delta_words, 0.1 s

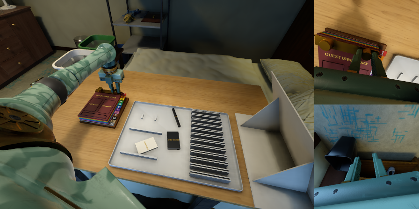R 314 906 -397, 38 91 -18, 4 18 98, 30. L -223 505 595, -1 100 0, 99 1 -15, 24. Base. Head 39 46. Camera 1361, 0 72 70, 100 0 0

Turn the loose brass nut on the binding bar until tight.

R right 0 L right 1 up 1 cw 24 close 24 B500500500 E499500
